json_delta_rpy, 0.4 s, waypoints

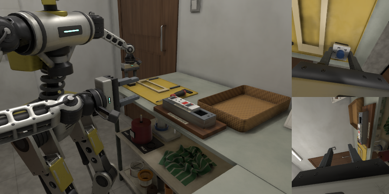R 358 -44 1029, 46 89 0, 0 0 -100, 48. L 46 588 835, 0 0 -100, -58 -82 0, 48. Base. Camera 611 -598 1246, -34 86 -37, 93 36 -2

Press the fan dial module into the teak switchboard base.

{"right": {"position": {"x": 0.3, "y": 0.3, "z": -0.1}, "rotation": {"roll": 0.0, "pitch": 0.0, "yaw": 0.1}}, "left": {"position": {"x": 5.5, "y": -4.4, "z": 20.1}, "grip": 0.34}}
